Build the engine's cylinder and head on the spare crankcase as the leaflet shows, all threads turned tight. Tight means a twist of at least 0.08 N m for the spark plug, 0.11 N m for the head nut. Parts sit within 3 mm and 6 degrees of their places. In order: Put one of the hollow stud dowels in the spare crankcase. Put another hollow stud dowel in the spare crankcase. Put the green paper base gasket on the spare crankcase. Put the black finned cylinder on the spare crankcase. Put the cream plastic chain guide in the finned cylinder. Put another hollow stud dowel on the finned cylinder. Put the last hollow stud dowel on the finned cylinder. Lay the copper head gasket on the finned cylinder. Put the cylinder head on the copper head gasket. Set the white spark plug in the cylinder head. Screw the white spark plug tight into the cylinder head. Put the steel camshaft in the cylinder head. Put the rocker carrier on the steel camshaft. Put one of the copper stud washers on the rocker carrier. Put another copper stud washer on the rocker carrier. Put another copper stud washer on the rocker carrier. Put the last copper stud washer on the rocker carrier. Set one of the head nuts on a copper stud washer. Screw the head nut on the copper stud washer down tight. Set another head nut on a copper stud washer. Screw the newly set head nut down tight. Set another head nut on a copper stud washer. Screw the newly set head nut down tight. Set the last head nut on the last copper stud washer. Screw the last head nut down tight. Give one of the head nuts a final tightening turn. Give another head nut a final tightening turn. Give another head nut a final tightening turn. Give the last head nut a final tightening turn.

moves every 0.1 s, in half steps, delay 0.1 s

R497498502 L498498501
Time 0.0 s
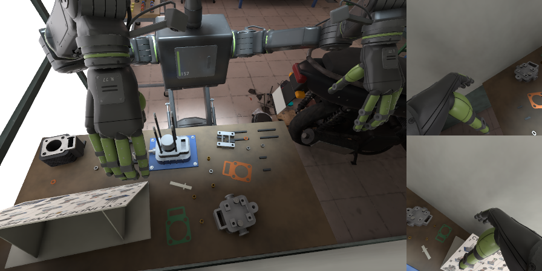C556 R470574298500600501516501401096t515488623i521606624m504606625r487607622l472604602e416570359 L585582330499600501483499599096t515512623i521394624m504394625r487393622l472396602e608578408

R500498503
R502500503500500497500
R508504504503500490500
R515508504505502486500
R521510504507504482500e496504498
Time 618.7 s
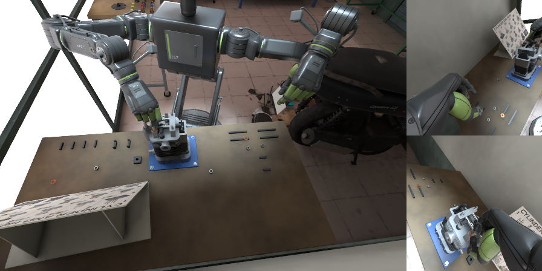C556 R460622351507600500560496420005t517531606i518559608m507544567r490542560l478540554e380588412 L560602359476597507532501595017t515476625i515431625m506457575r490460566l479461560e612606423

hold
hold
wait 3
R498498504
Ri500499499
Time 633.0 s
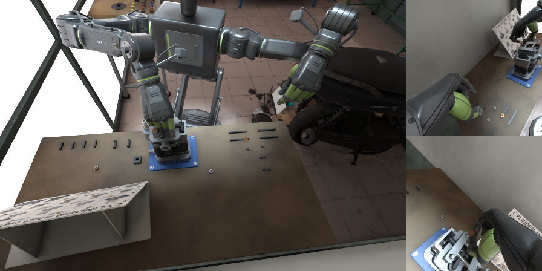C556 R475615339506600501536499407005t518532607i518559608m507544563r490542556l478541551e399581403 L560602359476597507532501595017t515476625i515431625m506457575r490460566l479461560e612606422

R502508506
R501508504
R500508503
R498508501
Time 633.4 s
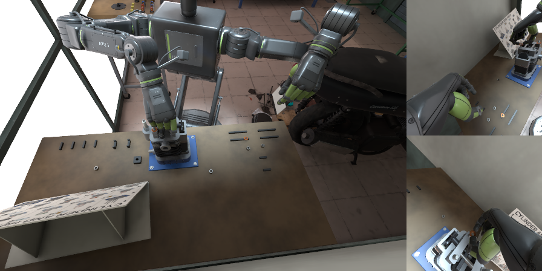C556 R476617339506600501536499407005t518532607i518559608m507544563r490542556l478541551e399582402 L560602359476597507532501595017t515476625i515431625m506457575r490460566l479461560e612606422

R497508502
R497510502
R497510502
R500510503
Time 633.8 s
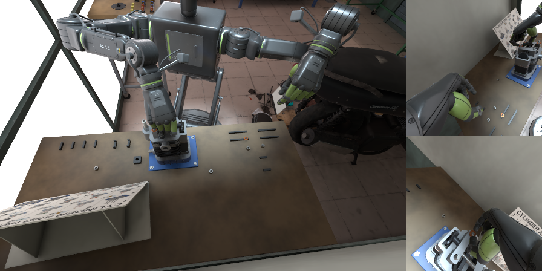C556 R475619339506600501536499407005t518532607i518559608m507544563r490542556l478541551e399583402 L560602359476597507532501595017t515476625i515431625m506457575r490460566l479461560e612606422

R500508503
R500506503
R497504502
hold
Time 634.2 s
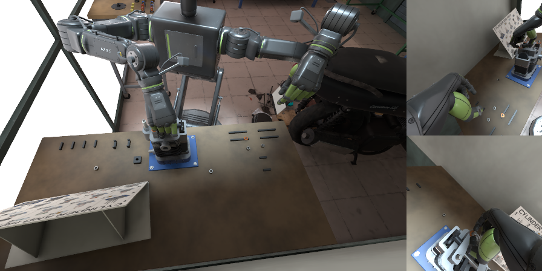C556 R476622339506600501536499407005t518532607i518559608m507544563r490542556l478541551e399584402 L560602359476597507532501595017t515476625i515431625m506457575r490460566l479461560e612606422

R498498501
hold
R500498503
hold
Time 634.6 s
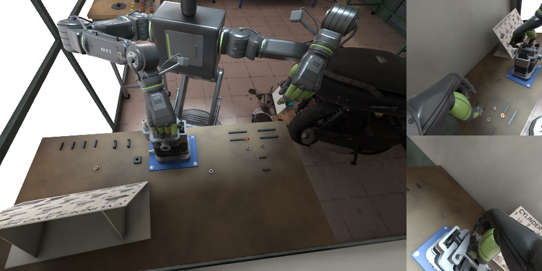C556 R475622339506600501536499407005t518532607i518560608m507544563r490542556l478541551e399584402 L560602359476597507532501595017t515476625i515431625m506457575r490460566l479461560e612606422

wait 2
Rm500501500r500501499
Rt500501499i500498499r500501500
Rt500499500i500501500m500499500r500499500
Rt500497500i500502500m500499500r500499500
Rt500495500i500505500
Rt500494501i499508500m500500503r500499502l500499501
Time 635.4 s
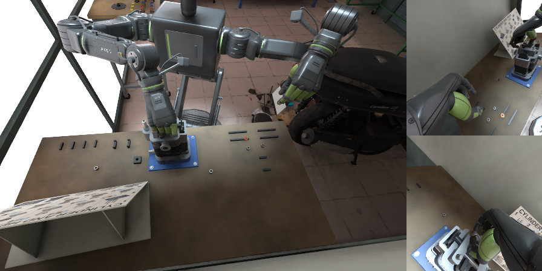C556 R476622339506600501536499407006t518531607i518560608m507544563r490542556l478541551e399584402 L560602359476597507532501595017t515476625i515431625m506457575r490460566l479461560e612606422

Rt499496500m500500506r500499503l501497503
Rm500499508r500501505l501498505
R497498502m500499507r500500506
Rm500500505
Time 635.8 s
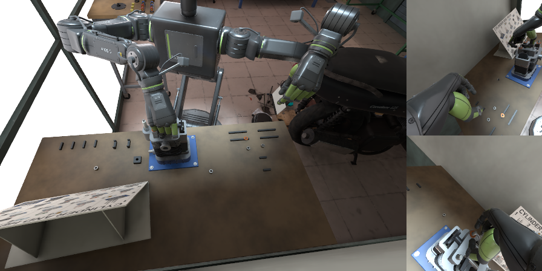C556 R476622339506600501536499407015t517526607i517568608m507544569r490541559l479539554e399584402 L560602359476597507532501595017t515476625i515431625m506457575r490460566l479461560e612606422

Rr500498503l500500502
Rr500500502
Rm500500501r500500502l500500502
R500490503
R500480503l500500502
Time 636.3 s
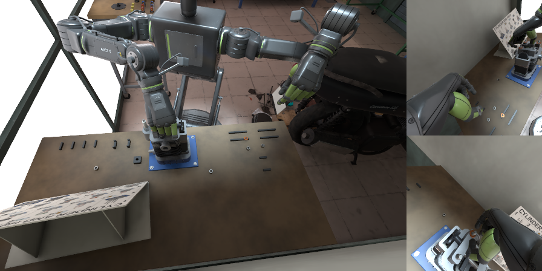C556 R475622339506600501536499407015t517526606i517568608m507544574r490540565l478539558e399584402 L560602359476597507532501595017t515476625i515431625m506457575r490460566l479461560e612606422

R500462503
R497444502
R497442502l501500500
R500454503
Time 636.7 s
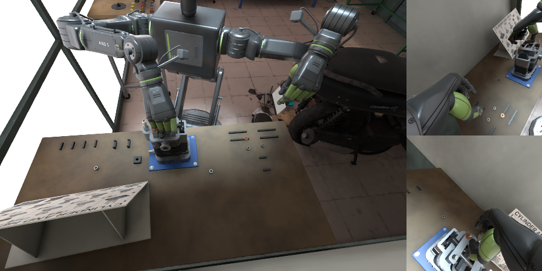C556 R475614339506600501536498407015t517526607i517568608m507543574r490540566l478539560e400581402 L560602359476597508532501595017t515476625i515431625m506457575r490460566l479461560e612606422

R500470503
hold
hold
hold
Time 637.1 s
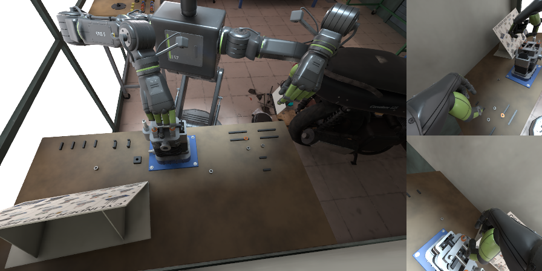C556 R475608339506600501536499407015t517526607i517568608m507543574r490540566l479539559e401579403 L560602359476597507532501595017t515476625i515431625m506457575r490460566l479461560e612606422

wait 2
Lt500505501i500494502
Lt500516501i500483502
Lt500524501i499471500
Lt501526499i500472497
